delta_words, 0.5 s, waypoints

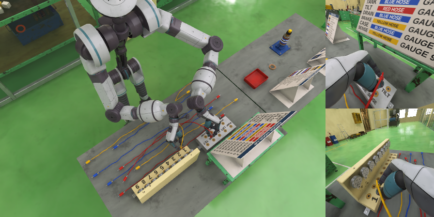R 105 1455 526, 46 80 -37, -67 5 -74, 0, tips 19 45 154, 24 74 156, 9 56 78. L 314 1454 607, 0 82 -58, -99 -6 -8, 1, tips 20 -43 153, 24 -73 155, 9 -56 78. Base. Camera 1580, 0 88 48, 100 0 0

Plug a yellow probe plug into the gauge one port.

R right 15 down 3 near 8 tipaway 1 ccw 7 close 1t504516495i503483494 L left 4 down 3 near 13 cw 8 close 1t502485496i502515495m500500501 B500500500
